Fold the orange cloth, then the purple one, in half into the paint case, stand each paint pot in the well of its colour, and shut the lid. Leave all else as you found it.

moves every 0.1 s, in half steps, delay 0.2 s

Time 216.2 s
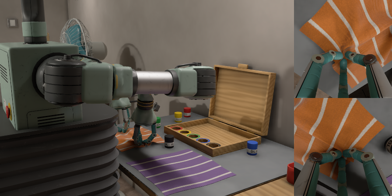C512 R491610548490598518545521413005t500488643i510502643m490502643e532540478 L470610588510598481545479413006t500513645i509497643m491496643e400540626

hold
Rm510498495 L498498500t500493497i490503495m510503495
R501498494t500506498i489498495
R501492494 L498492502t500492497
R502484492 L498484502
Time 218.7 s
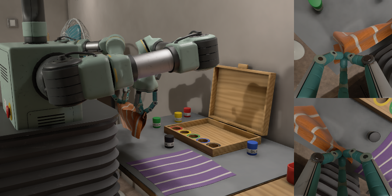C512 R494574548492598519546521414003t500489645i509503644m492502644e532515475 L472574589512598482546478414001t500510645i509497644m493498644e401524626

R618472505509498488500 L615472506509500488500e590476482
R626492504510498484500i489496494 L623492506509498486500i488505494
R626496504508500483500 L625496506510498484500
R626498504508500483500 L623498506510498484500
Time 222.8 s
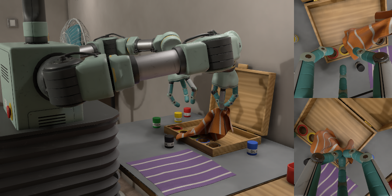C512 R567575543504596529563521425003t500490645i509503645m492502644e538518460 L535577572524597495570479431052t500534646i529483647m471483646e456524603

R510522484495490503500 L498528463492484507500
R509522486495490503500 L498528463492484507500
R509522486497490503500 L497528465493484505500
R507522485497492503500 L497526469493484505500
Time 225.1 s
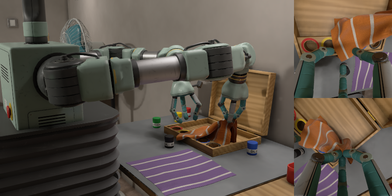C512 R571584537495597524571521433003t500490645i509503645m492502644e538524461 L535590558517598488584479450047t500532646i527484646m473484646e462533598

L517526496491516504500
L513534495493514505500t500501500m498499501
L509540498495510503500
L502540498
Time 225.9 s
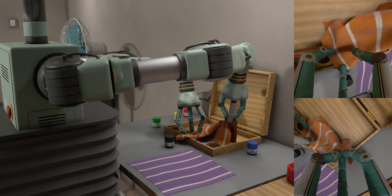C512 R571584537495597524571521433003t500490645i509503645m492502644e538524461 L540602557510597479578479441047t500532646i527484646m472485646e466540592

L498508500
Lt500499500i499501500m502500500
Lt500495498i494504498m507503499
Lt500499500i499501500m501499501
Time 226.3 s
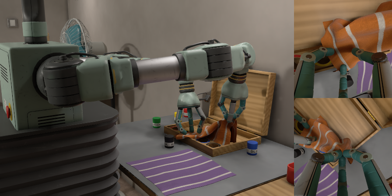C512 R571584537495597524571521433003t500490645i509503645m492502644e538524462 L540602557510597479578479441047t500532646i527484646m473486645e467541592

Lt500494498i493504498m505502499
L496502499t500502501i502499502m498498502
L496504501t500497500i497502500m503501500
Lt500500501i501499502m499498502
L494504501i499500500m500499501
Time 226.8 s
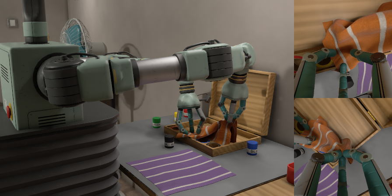C512 R571584537495597524571521433003t500490645i509503645m492502644e538524461 L540603557510597480578479441037t500528646i522487645m478488645e466541592

L494504501t500495499i495503499m505502499
L494504501502500498500t500501500i502498501m498498501
L494504501t500497499i497501500m502500500
L494504499503500497500t500499501i501498502m499498502
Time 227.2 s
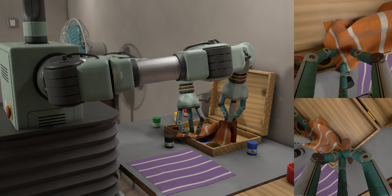C512 R571584537495597524571521433003t500490645i509503645m492502644e538524461 L539603557511597480578479441030t500525646i519490644m481490644e466541592

L494504499503500497500t500497501i500499502m501499502
L492504498505500497500t500498501i500499502
L492506500505500497500t500496500i499499502m501499502
R498498500 L492506500505500497500t500495500i498500502m502500502
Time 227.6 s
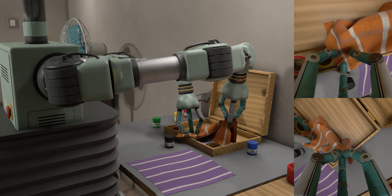C512 R571584537495597524571521433003t500490645i509503645m492502644e538524461 L539603558513597482577479440027t500524646i519491645m482491645e465541593

L494506501505500497500t500495500i498499501
L494506501505500497500t500496500i497500501m503500501
L494506501t500495500i497500501m503500501
L494506501502500498500t500495500m503500501
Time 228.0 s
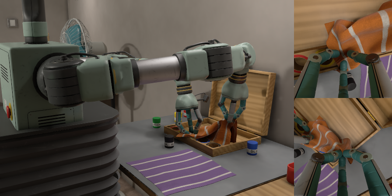C512 R571584537495597524571521433003t500490645i509503645m492502644e538524462 L539603558515598485577479439019t500518646i516493645m485494646e465541594

L494504501502500498500t500495500i497500501m504500501
L494504501t500495500i497500501m504500500
L494504501t500495500m505500500
L494504501t500495500i496500501m505500500
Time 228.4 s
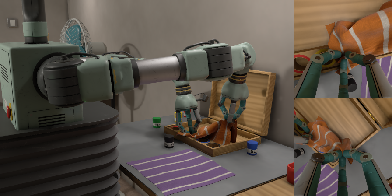C512 R571584537495597524571521433003t500490645i509503645m492502644e538524462 L538603558516598486576479439011t500514647i513495645m488496646e464541594

L494504501t500495500m505500500
Lt500495500i495500501m506500500
Lt500495500i499497500m507501499
Lt500494500i499497500m508501499
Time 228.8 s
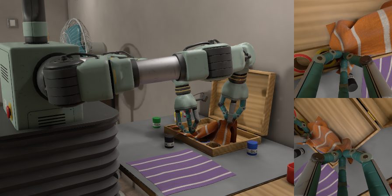C512 R571584537495597524571521433003t500490645i509503645m492502644e538524462 L538603558517598487576479439004t500507647i512497647m490498647e464541595

L496502499t500494500m508501499
L496494501t500495499m509501499
L496486501t500493496i494500498m510502495
L496480501t500488493i488505494m516506490
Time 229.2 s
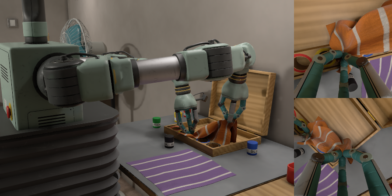C512 R571584537495597525571521433003t500490645i509503645m492502644e538524462 L538603558517598487576479439002t500505649i512497647m491498649e464541595

L496472501t500484491i483509491m522510486
L496466499t500485491i484509491m521512486
L496460499
L497456497
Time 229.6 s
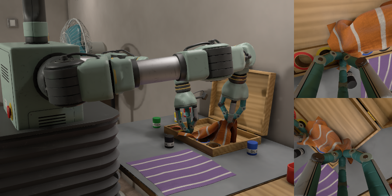C512 R571584537495597524571521433003t500490645i509503645m492502644e538524462 L538600558516598487576479439000t500503647i508495646m493495649e464538595

L498462500
L498476500t500495495i493505496m512507492
Lt500496497i495504498m510506494
Lt500499498i499501499m506503496
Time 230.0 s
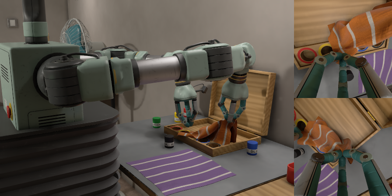C512 R571584537495597524571521433003t500490645i509503645m492502644e538524462 L538594558516598487576479439000t500503647i507495646m493495649e464534596

Lt500497498i497501499m508503496
Li497501498m508503496
R496498499 L503498503
R496500501 L514500513498500502500t500497497m507503496
R497504503 L529504527495502505500
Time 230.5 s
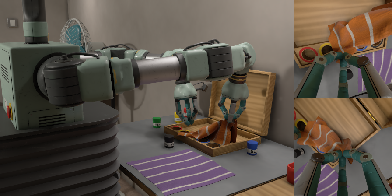C512 R571584537495597524571521433003t500490645i509503645m492502644e538524462 L538593558516598487576479439000t500505647i508495646m492496648e464534596

R499508506 L545512540490504508500
R499510506 L550522543488504510500t500497498m507502496
R499512504 L543536538487504512500
R497510503 L531544529488502510500
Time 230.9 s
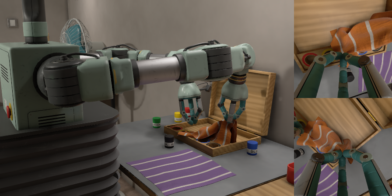C512 R571585538495597524571521433003t500490645i509503645m492502644e538524462 L543594562513598484576479439000t500506646i508496646m492497648e467534592

R495508503 L517546518490500508500t500497498
R495504503 L506542511493500505500i497500499
R496502501 L499536504t500498498m506501497
R498502502 L497526503500500498500t500490496i493503496m512505494
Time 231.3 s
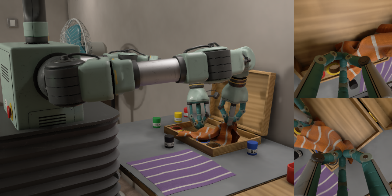C512 R572588539495597524571521432003t500490645i509503645m492502644e538526464 L550603568505597475577480439000t500506646i508496646m492496647e476540577

R501502504500502498500 L501514506505500495500t500486494i488506493m517508490
R503500507 L506504511510500492500t500484493i486508491m519510488
R505500507503502497500 L511500515512500490500t500485493i487508492
R507500506503502497500 L513500517512500490500m519511488
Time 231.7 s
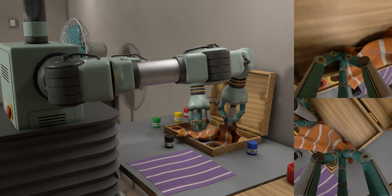C512 R572589540496597525571521432003t500490645i509503645m492502644e537527465 L551607570506597475576479439000t500504646i507495645m493496647e477542575

R507502506503502497500 L513500517512498490500
R507502508503502497500 L512502519513498488500
R506502509503502497500 L512502519513500488500t500485493i487509492m520512488
R506500509503502497500 L514502519513500488500
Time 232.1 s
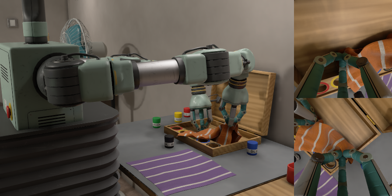C512 R574589541497597526570520432003t500490645i509503645m492502644e537527465 L554607572511598481575479438000t500503647i507494645m493495648e477541575

R507500508503502497500 L514502519515500489500t500485492
R507500508505500495500 L514504519515500489500
R507500508 L514504519515500489500
R507500508503502497500 L514504519513500488500i487510491
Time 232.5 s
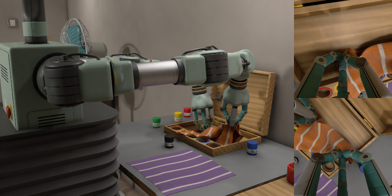C512 R575590542500596528570520431003t500490645i509503645m492502644e537528467 L558607576518598489574479436000t500503648i507494646m493495648e477541576

R506500509503502497500 L514504519513500488500
R506502509503502497500 L512504519513500488500
R505500507503502497500 L512504519513500488500
R505502507503502497500 L512504519512498490500
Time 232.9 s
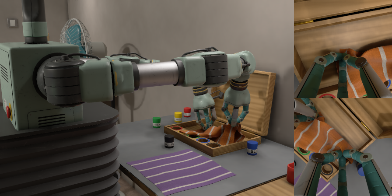C512 R577590544502595530570520431003t500490645i509503645m492502644e537529468 L562607580526597498572479434000t500503648i507494646m494495648e476541577

R505500507503502497500 L514504519512498490500
R507502508503502497500 L515504517513500488500
R507500508503502497500 L514504519513500488500
R505500507503502497500 L509496516512500490500
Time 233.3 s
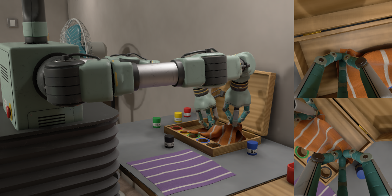C512 R579591546505595532569520431003t500490645i509503645m492502644e536530469 L565606583532595505571480433000t500503648i507494646m494495648e476542577

L502476509
L492460498t500488492i489509492m517512488
L486454489498500502500t500504498i501501498m503503495
L480462479493500505500t500522500i518491500m483492498
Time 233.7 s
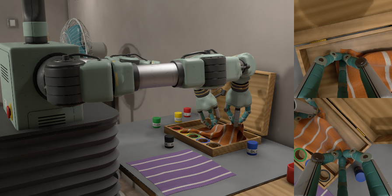C512 R580591547506594533569520430003t500490645i509503645m492502644e536531469 L568606586536593511570481431000t500503647i507494646m494495649e476541578

L478472477490502508500t500531501i526486501m473486499
L478480477490502510500t500531500i524487502m474485500
L480484477490502510500
L480484477490502508500
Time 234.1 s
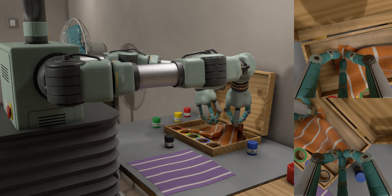C512 R580591547507594533569520430003t500490645i509503645m492502644e536531469 L565599583534594508571480432025t500520647i518489646m483490647e475537581

R496498499 L480486477490502508500
L478486477490502508500
L480486477490502508500
L480486477490502508500
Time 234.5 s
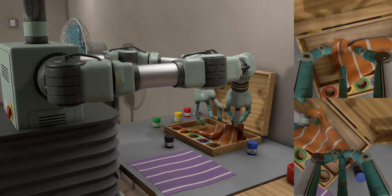C512 R580591547506594533569520430003t500490645i509503645m492502644e536531469 L562597579528596500571480432061t500539646i533481647m466480647e475534581

L480486479490500508500
L480486479490500508500
L481486482492502509500
L485490484492502507500
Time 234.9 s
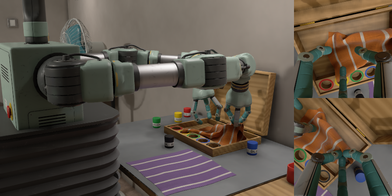C512 R580591547506594533569520430003t500490645i509503645m492502644e536531469 L559595575523597495571479433062t500539646i533481647m466480647e475533581

L490494490
hold
hold
hold
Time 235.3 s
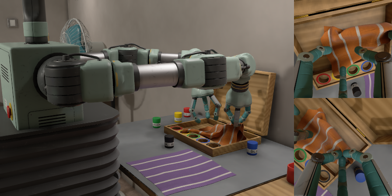C512 R580591547506594533569520430003t500490645i509503645m492502644e536531469 L557593572519598490572479433062t500539646i533481647m466480647e475532580

hold
hold
L492498498
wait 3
L499504506500502500500
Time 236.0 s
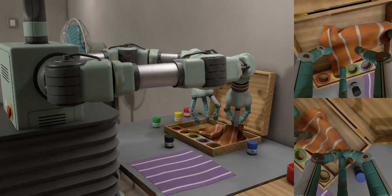C512 R580591547506594533569520430003t500490645i509503645m492502644e536531469 L557594572519598490572479433062t500539646i533481647m466480647e474532581

L501512513498506498500
L506526522497512497500
L506538528495514495500
L505548524497512497500
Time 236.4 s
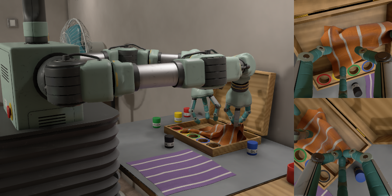C512 R580591547506594533569520430003t500490645i509503645m492502644e536531469 L557595573519598489570478432062t500539646i533481647m466480647e475534580

L499550512
L495538503
L492528498
L492516498500500498500
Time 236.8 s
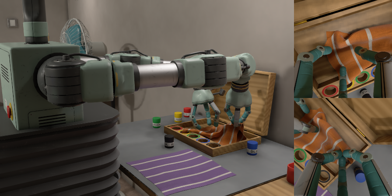C512 R580591547506594533569520430003t500490645i509503645m492502644e536531469 L559604577519597486565476428062t500539646i533481647m466480647e478540574

L492510498
L494510499
hold
Lt500498500i497502499m502500501
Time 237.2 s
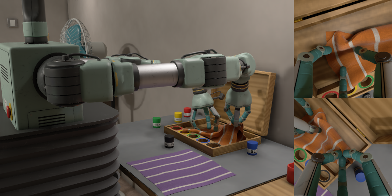C512 R580591547507594533569520430003t500490645i509503645m492502644e536531469 L559607577520597486565476428061t500539646i533481647m467482646e478541574

Lt500493499i490505498m508503500
Lt500488497i485509495m514506497
Lt500488497i485509495m514507497
Lt500502501i505497501m497497502
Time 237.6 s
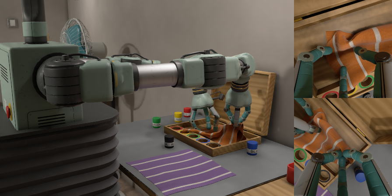C512 R580591547506594533569520430003t500490645i509503645m492502644e536531469 L559607577519597485565476428052t500535646i528484646m470484645e478542573

Lm490493505
L492498498i511493504m487491506
Li507495503m487491505
Li505497502m487491504
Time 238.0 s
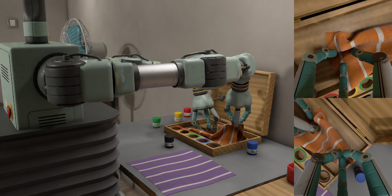C512 R580591547506594533569520430003t500490645i509503645m492502644e536531469 L560608577520597486565476428041t500532646i524486644m477488643e478542573

L492498498i504497501m486490504
Lm486490504
Lm487490503
Li499500500m489490502
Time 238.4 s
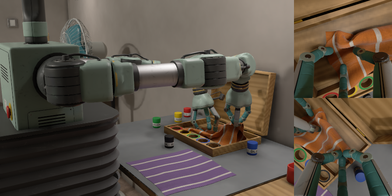C512 R580591547507594533569520430003t500490645i509503645m492502644e536531469 L560607577520597486565476428051t500535646i531483647m473485646e478541573

Li498501500m489491502
Lm490491502
Lm491492502
Lm492492502
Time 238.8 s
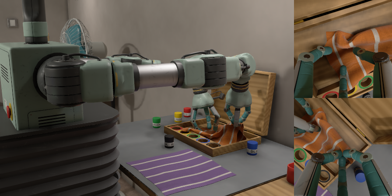C512 R580591547506594533569520430003t500490645i509503645m492502644e536531469 L560606578520597486565476428056t500535646i531482647m468482647e478541573

hold
L492506498498498500500m493492502
L494508499494496499500
L494510501490496498500m494493502
L492512500490496498500
L492514498
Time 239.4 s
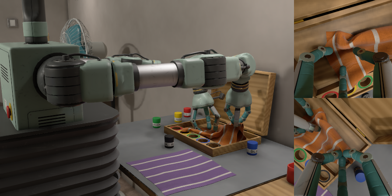C512 R580591547507594533569520430003t500490645i509503645m492502644e536531469 L560606578520596483566474430056t500535646i530482647m467481647e479541571

L492516498497498497500m495494502
L495516497
hold
L495516497m495494502
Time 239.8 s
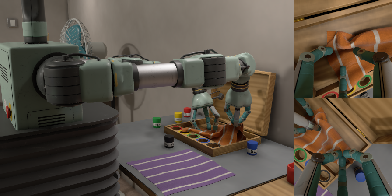C512 R580591547507594533569520430003t500490645i509503645m492502644e536531469 L559606578521596480567471432055t500535646i530483647m468482646e480542569

hold
Lm496495502
Li500499500m496495503
L494516499497496497500
L494514499491494494500t500499500i498500500m498497502
L494514499491494492500t500498499i496501499m502501500
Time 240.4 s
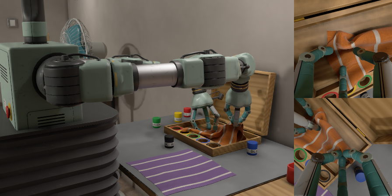C512 R580591547507594533569520430003t500490645i509503645m492502644e536531469 L559606578521596480567471432055t500535646i530483647m468482646e479542570

Lt500494499i491504498m507504499
L495514495t500490497i487506496m512507496
L495512495498498498500t500489497i486507496m515507496
Lt500490497i489505497m512505497
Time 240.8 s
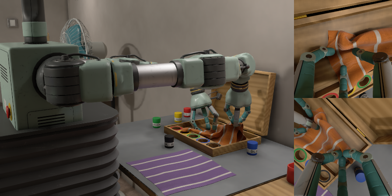C512 R580591547507594533569520430003t500490645i509503645m492502644e536531469 L559607578524594477568466435041t500529645i523488644m474487644e476543576

Lt500506503i510493505m494494505
Li516490506m488491506
Lt500509503i519488507m485489507
Lt500501501i515490505
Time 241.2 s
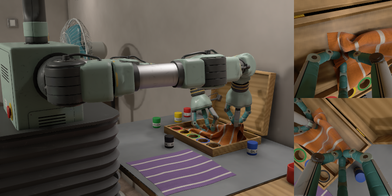C512 R580591547506594533569520430003t500490645i509503645m492502644e536531469 L560608578525594476568466436027t500525645i516491643m482491643e476544577

L492510498t500499500i512490504m489492504
Li503496502m497497502
L490514500t500495498i495501499m505502499
Lt500492497i490504497m510505497
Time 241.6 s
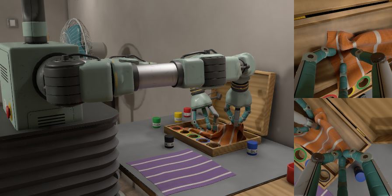C512 R580591547507594533569520430003t500490645i509503645m492502644e536531469 L560607578525594476568465436040t500530647i525487646m476487646e476543577

Lt500489496i485506495m515507495
L491510496t500491497i488505496m512505496
Lt500493498i491503498m509503497
Lt500497500i497500501m503500500
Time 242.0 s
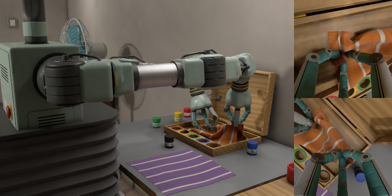C512 R580592547506594533569520430003t500490645i509503645m492502644e536531469 L559609578525594476568466436015t500520643i512494641m488495641e475544578

Lt500500501i502498503m499498502
Lt500502502i504496504m497497503
Lt500502502m496497503
L492500498t500502502i505496504m495497504
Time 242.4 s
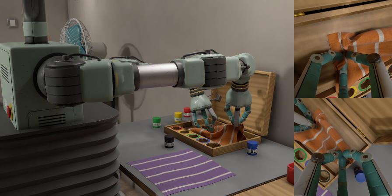C512 R580591547507594533569520430003t500490645i509503645m492502644e536531469 L559609578525594476568465436010t500518643i510496641m490495641e475544578

Lt500503502i508494505m491494505
L492504500i509493505m490494505
L490504500t500500501i506495505m494496505
L490506500t500496501i502498504m498498504
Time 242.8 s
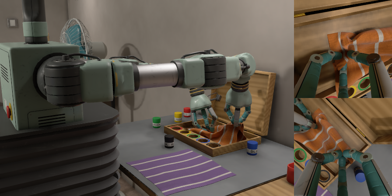C512 R580591547507594533569520430003t500490645i509503645m492502644e536531469 L559608578525594476568465436015t500521646i511495643m489494643e475544579

L490508500m499498503
L490508500t500495500i500498503m501499503
L490510500t500494500i498499502m502499502
Lt500494500
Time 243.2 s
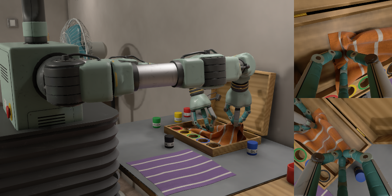C512 R580591547507594533569520430003t500490645i509503645m492502644e536531469 L559608578525594476568465436013t500518647i512496645m488496645e475544579

L492510500t500494500i497499502m503499502
Lt500493499i497499501m504499501
L490510500t500498499i496499501m500497501
Li496500500
